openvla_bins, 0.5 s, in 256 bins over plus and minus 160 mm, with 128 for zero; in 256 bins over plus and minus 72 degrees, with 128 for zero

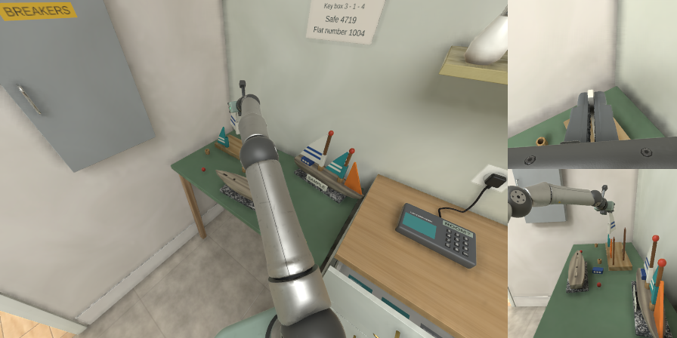R -93 -315 980, -36 -25 90, 92 -26 30, 4. Head -19 41. Camera 1525, 0 -75 -66

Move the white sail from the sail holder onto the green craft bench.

80 151 95 128 122 123 0 128 128
